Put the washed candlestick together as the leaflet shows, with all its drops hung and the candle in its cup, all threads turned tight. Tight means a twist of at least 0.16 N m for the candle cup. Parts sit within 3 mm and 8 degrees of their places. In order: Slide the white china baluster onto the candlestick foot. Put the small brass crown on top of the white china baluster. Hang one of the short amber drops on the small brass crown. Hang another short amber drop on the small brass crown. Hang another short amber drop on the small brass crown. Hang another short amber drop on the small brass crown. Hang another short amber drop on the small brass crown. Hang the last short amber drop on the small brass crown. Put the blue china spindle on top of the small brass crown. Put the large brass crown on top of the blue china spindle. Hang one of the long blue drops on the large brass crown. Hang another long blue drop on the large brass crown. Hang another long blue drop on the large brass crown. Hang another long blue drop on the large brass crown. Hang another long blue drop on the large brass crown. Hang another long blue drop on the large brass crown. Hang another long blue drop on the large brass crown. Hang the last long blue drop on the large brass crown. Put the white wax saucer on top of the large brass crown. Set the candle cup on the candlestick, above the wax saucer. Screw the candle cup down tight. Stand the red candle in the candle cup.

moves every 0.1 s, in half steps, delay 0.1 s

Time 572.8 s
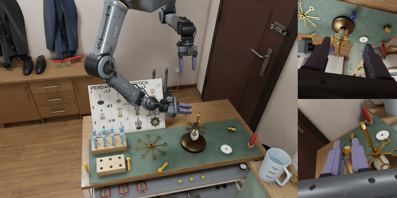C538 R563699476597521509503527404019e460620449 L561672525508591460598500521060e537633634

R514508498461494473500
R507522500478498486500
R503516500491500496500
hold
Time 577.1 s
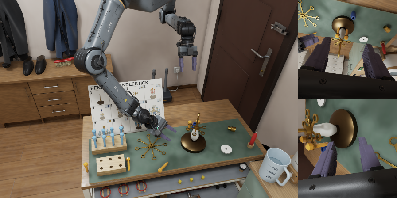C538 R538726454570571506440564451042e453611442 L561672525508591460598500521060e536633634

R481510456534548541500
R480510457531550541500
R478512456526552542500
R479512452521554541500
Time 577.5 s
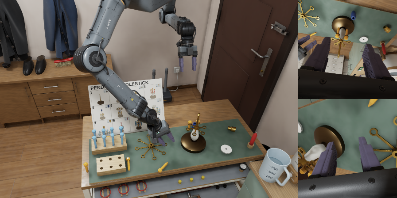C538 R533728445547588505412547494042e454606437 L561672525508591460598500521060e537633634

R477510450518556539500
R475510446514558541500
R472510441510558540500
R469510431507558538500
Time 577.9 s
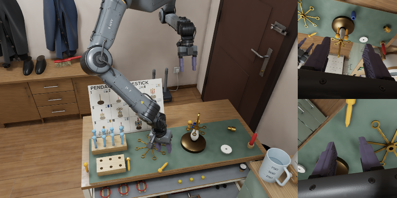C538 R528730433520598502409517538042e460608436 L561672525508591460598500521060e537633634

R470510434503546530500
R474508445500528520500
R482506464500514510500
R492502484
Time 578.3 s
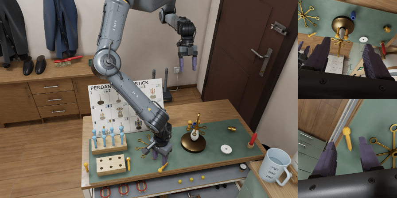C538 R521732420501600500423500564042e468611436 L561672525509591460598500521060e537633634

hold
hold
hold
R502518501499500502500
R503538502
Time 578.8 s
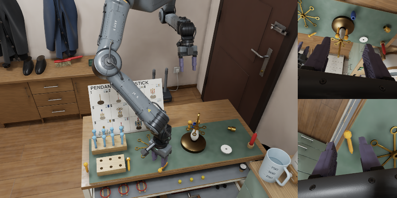C538 R521733419500600500423500564042e470612436 L561672525508591460598500521060e537633634

R505558504498498503500
R504568501
R502562501496498502500
R500550500
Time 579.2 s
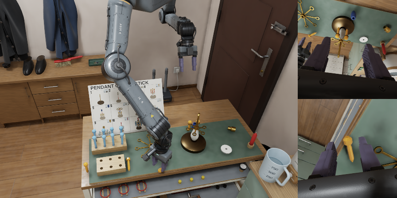C538 R522744419499600499423499564042e478618441 L561672525508591460598500521060e537633634

R500536497
R501526498
hold
R498504499
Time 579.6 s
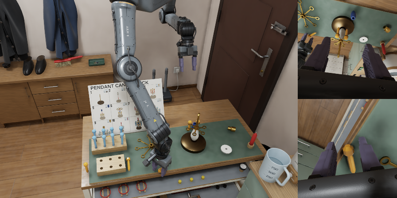C538 R522753419498600498422500563042e487622446 L561672525509591460598500521060e537633634

hold
R500500503500500500468
hold
R498500499
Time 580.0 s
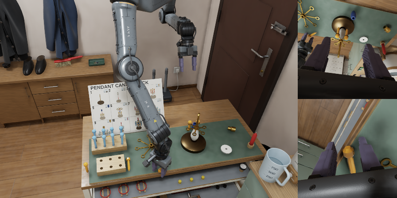C538 R522753419498600498422500563042e487622447 L561672525508591460598500521060e537633634

hold
hold
R502500501
hold
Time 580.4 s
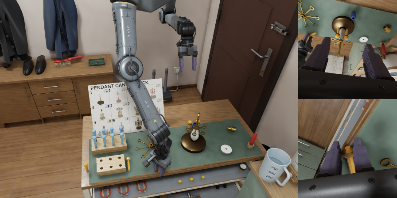C538 R521753419498600498422500563020e487622447 L561672525508591460598500521060e537633634

hold
hold
hold
R500486500
R502470501501500498500
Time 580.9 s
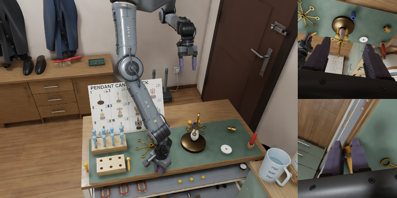C538 R521753419498600498422500563019e487622447 L561672525508591460598500521060e537633634

R503452502501494496500
R510438510502484491500
R520432523501466478500
R533434535500450467500
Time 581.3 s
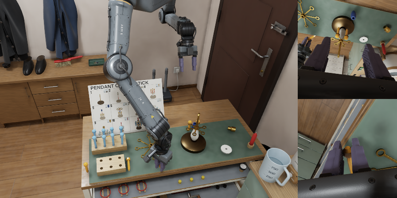C538 R523743420502600498419503559019e475617440 L561672525508591460598500521060e536633634

R537440543496442462500
R539444545492440461500
R539450542487442460500
R539452542483444460500
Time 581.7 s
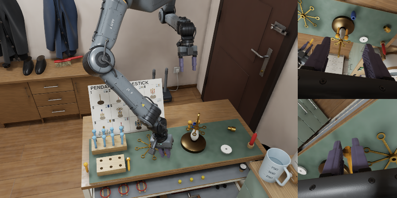C538 R531730429528596501406527521019e461606434 L561672525508591460598500521060e536633634

R539454542479446459500
R537456541476448459500
R537458541471450458500
R535458539467452457500
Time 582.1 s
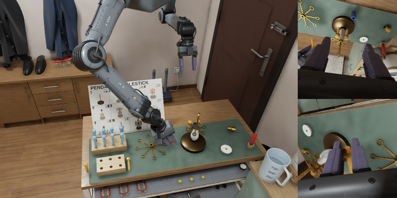C538 R539719438554584504419553477019e454601433 L561672525508591460598500521060e536633634

R535460539464456458500
R535462539463460457500
R534464541460462457500
R534464541457466457500
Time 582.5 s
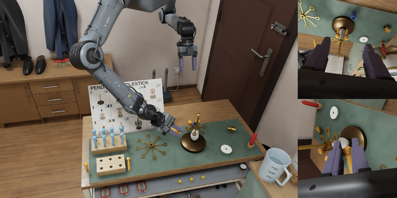C538 R547710447576564506452562438019e452602435 L561672525508591460598500521060e536633634

R534464541454470458500
R533468540453474457500
R530472540450478457500
R530476540448482456500
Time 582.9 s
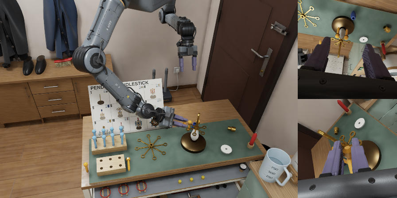C538 R555702457593536508492541409019e454612442 L561672525508591460598500521060e537633634

R529484537450486457500
R527494533453490462500
R519510524467494475500
R509522514482498487500
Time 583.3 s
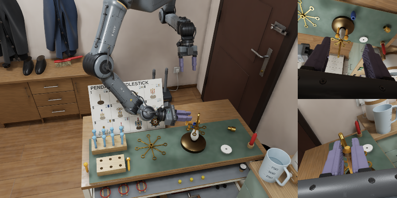C538 R561699464599512509508509401019e459621451 L561672525508591460598500521060e537633634

R504516505
hold
R500500497500500500500
hold
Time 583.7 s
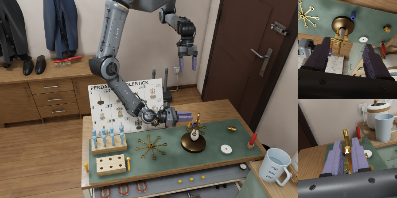C538 R562702466599507509509500400019e462625456 L561672525508591460598500521060e537633634

hold
R501512498501500498500
R502526497
R501532498
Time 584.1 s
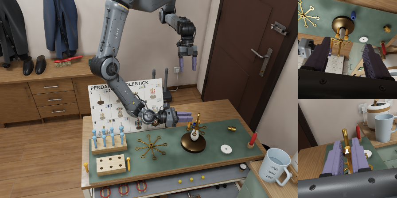C538 R562703465599506509509500400019e463626458 L561672525508591460598500521060e537633634

R500536497
R500552497
R504562498
R504550501
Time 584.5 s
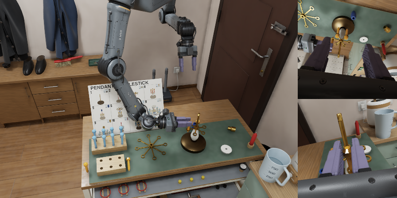C538 R562712465599506510510500400019e470632467 L561672525508591460598500521060e537633634

R500532503
R500516500
R500506500
hold
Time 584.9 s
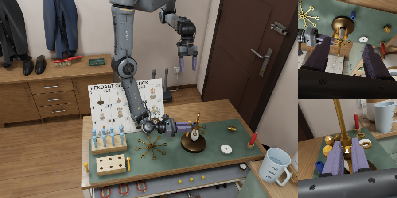C538 R562720465599506509509500400019e480637478 L561672525509591460598500521060e537633634

hold
R498500499500500500515
hold
hold
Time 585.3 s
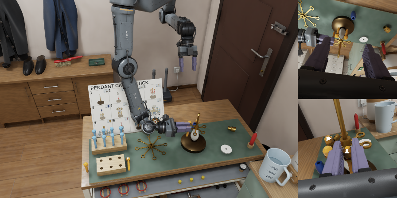C538 R562720465599506509509500400019e480637478 L561672525508591460598500521060e537633634

hold
hold
hold
R497500500
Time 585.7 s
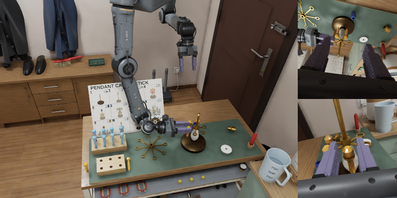C538 R562720465599506509509500400034e480637478 L561672525508591460598500521060e537633634

R481500498
R461498495500500500490
R442498494503500502500
R433498492507502508500
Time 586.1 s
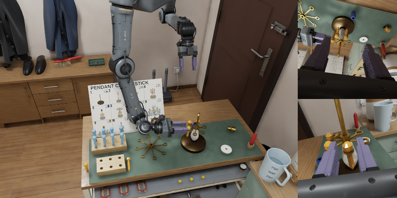C538 R556719464599506509509501400034e477636477 L561672525508591460598500521060e536633634

R431502485516506522500
R433510482526510535500
R434514480535516547500
R438518483537520553500
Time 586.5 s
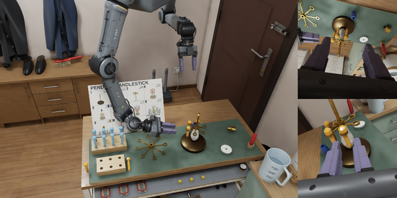C538 R541721461597525506501517401024e460629465 L561672525508591460598500521060e536633634

R440518483536524555500
R443516482535530554500
R446516482533534553500
R443516479530538553500
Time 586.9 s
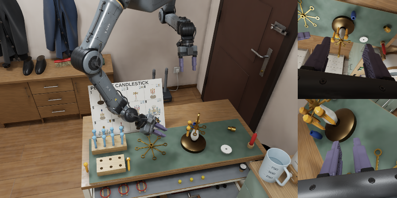C538 R528725457579561499470538413024e448613447 L561672525508591460598500521060e536633634

R444516478524540551500
R443516479521542551500
R440514477518546549500
R437512475514550548500
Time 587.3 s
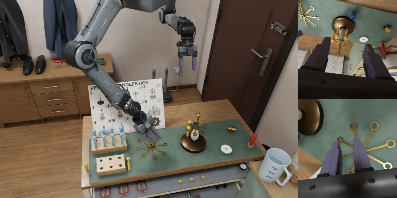C538 R515728453548587493431533436024e445604440 L561672525508591460598500521060e537633634

R433514476511550548500
R431514472507552548500
R421512468501552546500
R413512469497548543500
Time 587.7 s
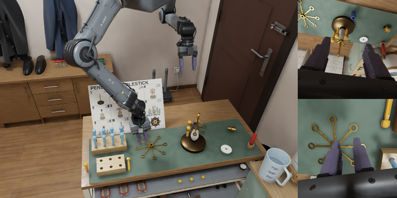C538 R500731447511599487405507471024e446601437 L561672525508591460598500521060e537633634

R425510473497532530500
R444508481498516516500
R470506490
hold
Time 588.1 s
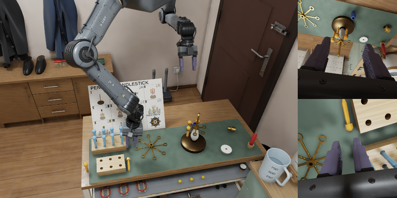C538 R485732442489598486401488491024e446602438 L561672525508591460598500521060e537633634

hold
R500500500
R500502500501500498508
R499518502506498495500
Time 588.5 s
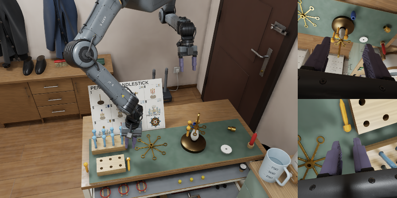C538 R485732442489598486401488491024e446602438 L561672525508591460598500521060e537633634

R495536504514498491500
R494548505520496487500
R495552504521496486500
R496546502513496490500
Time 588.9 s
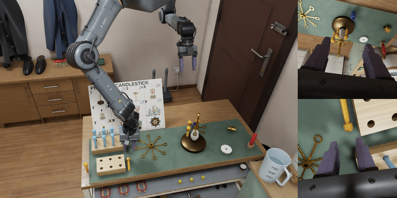C538 R484741443497600497401497488032e447604439 L561672525508591460598500521060e537633634

R499540502
R502532501500500500500
R500526500
R498522499
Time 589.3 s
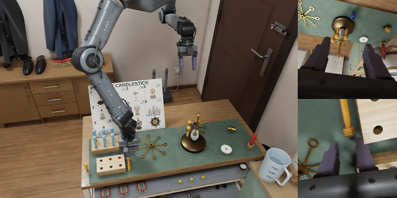C538 R484749443500600501401500487032e450610443 L561672525508591460598500521060e537633634

R500520500
R506512499
R510502497
R511498496
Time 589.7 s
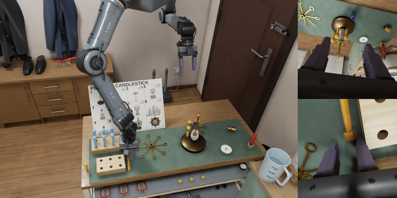C538 R484753443500600501401500487032e452614445 L561672525508591460598500521060e537633634

R511500496
hold
R498500499
R493500500
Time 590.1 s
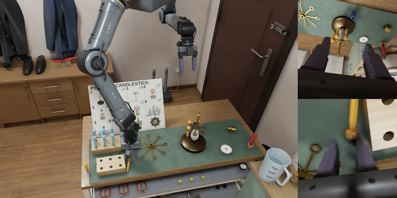C538 R486753442500600501401500487032e453614445 L561672525508591460598500521060e537633634

R494500501
R496500502
hold
hold
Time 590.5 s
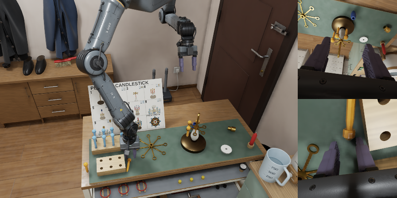C538 R485753442500600500401500487032e453614445 L561672525508591460598500521060e537633634

hold
R500500497495510506495
R499500494489520512500
R501502496484528515500
R496502495481530516500
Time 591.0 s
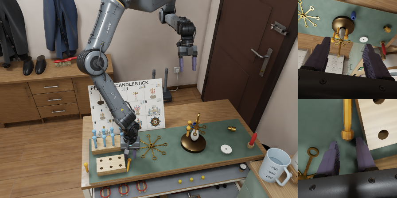C538 R485753441496600497400495494032e453615446 L561672525508591460598500521060e537633634

R497502490487520510500
R498502486
R499500484
R498500489500500500483
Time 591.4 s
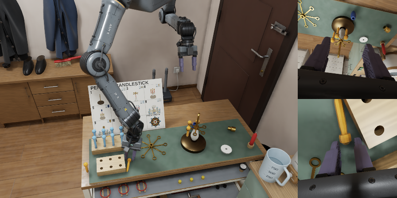C538 R484753439487599489401488510027e455617448 L561672525508591460598500521060e537633634

R498502493
hold
hold
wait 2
R503482500
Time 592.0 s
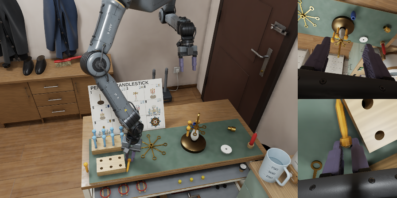C538 R484753438487599489401488510019e455617448 L561672525508591460598500521060e537633634

R507462500
R520446507502504494500
R542436514506512485500
R570428520513520472500
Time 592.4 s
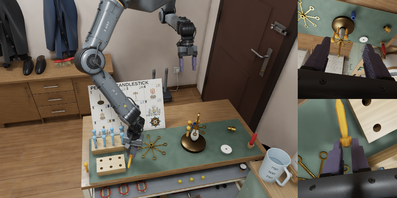C538 R487744439490599490401491512019e451612444 L561672525508591460598500521060e536633634

R597426524520528460500
R612428527525534454500
R619430528529534452500
R622434527533534453500
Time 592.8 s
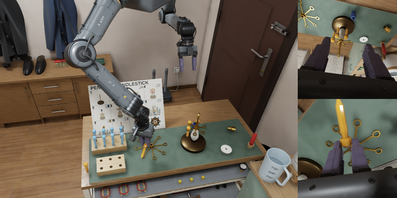C538 R509728444519598504408516534019e445603440 L561672525508591460598500521060e536633634

R623436526538534453500e497500500
R624438529542534454500
R625438527547532455500
R625440527550530457500
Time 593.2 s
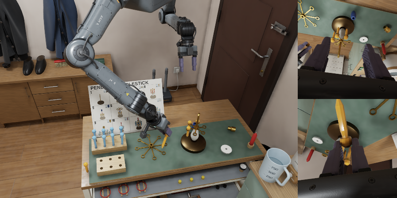C538 R535714450554582521429530563019e444603440 L561672525508591460598500521060e536634634

R622444525551526459500
R619448525555522461500
R617454524556518462500
R610466521554514465500
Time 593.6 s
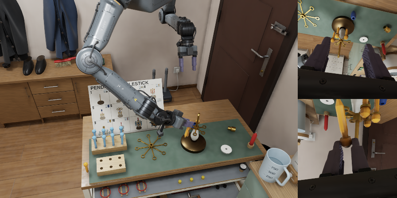C538 R562702456579549536451518585019e451614447 L561672525508591460598500521060e537634634

R593484520547510471500
R560504513532506481500
R528520506514504491500
R507518500505502496500
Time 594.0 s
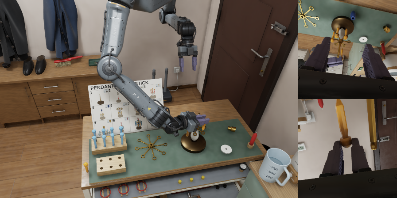C538 R579700459589521541458500591019e468626454 L562672525509591460598500521060e537634634

hold
hold
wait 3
R498500499
hold
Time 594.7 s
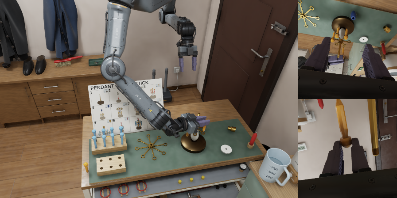C538 R580701459589520541459500591019e471627455 L561672525508591460598500521060e536634634

hold
hold
R500510503
R500522503498500499500
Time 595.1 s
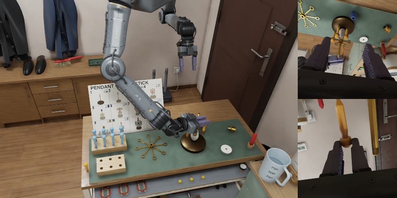C538 R580702459589520541459500591019e471627455 L561672525508591460598500521060e536634634

R502532504
R502540501
R500552500
R498560499
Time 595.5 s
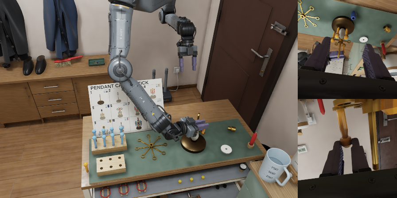C538 R580710459589520540459500591019e478628456 L561672525508591460598500521060e536634634

R500548500
R503530500499500502500
R500516500
hold
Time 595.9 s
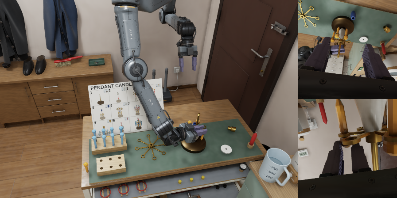C538 R580719459589520540459501591019e492630459 L561672525509591460598500521060e537634634

hold
hold
R501500498500500500515
hold
hold
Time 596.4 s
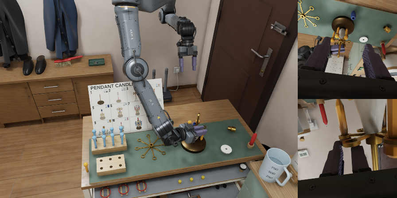C538 R580719459589521540459501591019e493630459 L561672525508591460598500521060e536634634

hold
hold
hold
R499498502
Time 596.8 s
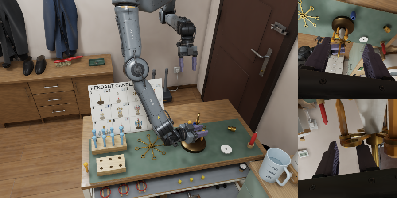C538 R580719459589521540459501591034e493630459 L561672525508591460598500521060e536634634

R499488502
R498474499500500500540
R494456498499500502540
R489440502496498502540
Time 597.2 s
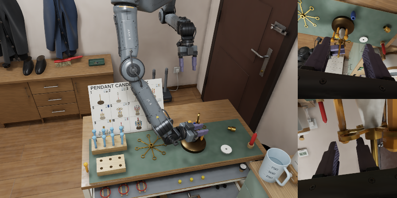C538 R580716459589521540459501591034e488630458 L561672525508591460598500521060e536634634

R466438502482496507540
R439440504469492511539
R404448515460488517500
R377456520452482521500e365418470
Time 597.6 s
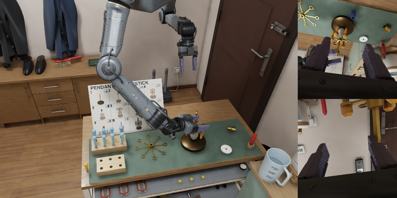C538 R573703458587531538457511589073e463624454 L562672525509591460598500521060e536634634

R362476521446478525500
R368492513445476523500
R368508513450474523500
R364522515453474522500
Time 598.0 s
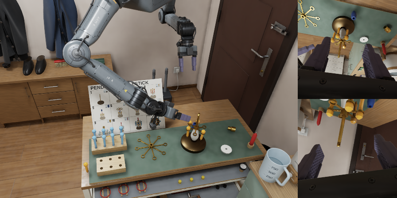C538 R545697462573560531440535572094e438605447 L561672525508591460598500521060e536634634

R365532516456472525500
R367536517459472524500
R367536517462472524500
R366538519465470526500
